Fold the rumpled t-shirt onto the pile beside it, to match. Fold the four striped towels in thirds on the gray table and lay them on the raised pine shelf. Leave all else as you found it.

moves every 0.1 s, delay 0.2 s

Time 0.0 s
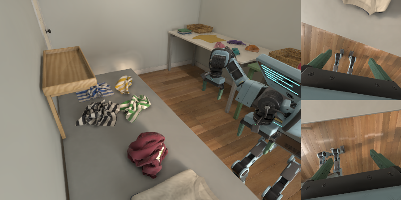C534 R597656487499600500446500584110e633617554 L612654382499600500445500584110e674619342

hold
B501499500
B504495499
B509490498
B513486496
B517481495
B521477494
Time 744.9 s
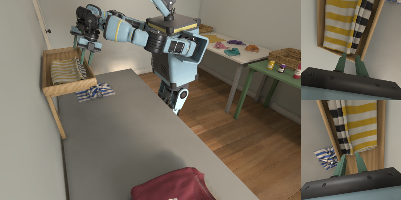C534 R383598537466592483418462458030e432566614 L418598470466593483583538542031e509569468

R523483512 L524483512
R523484512 L524483512
R515490508 L515490507
L505497502
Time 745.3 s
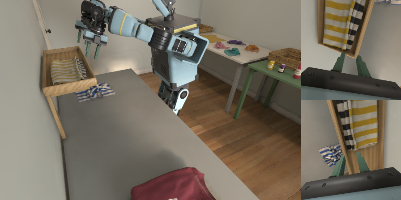C534 R392590541466592483418462458033e432560622 L427590474466592483583538541034e516565465

hold
hold
hold
R501499500
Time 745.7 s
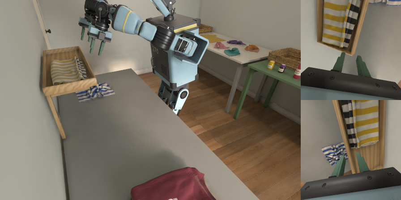C534 R394589543466593483418462458033e432560623 L429589475466593483583538542034e517565464

R501499500
L500500500
hold
R500500500
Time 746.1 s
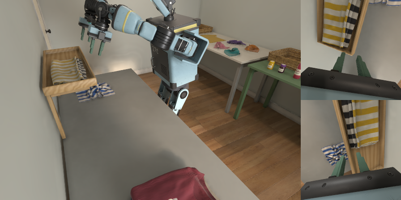C534 R395588543466593483418462458033e433560623 L429589475466592483583538541034e517565464

hold
hold
B500498500
B500494500
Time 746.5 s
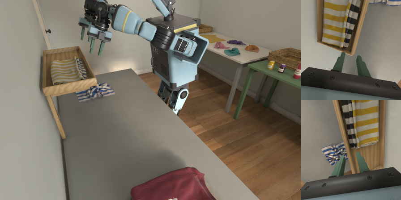C534 R395588543466593483418462458033e433560623 L429589475466592483583538541034e517564464

B500487500
B500480500
B500474500
B500470500
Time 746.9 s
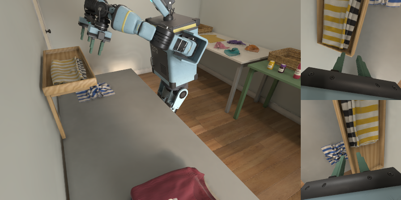C534 R393588547466593483418462458033e430560627 L428589479466592483583538542034e515565469

B500467500
B500466500
B500466500
B500468500
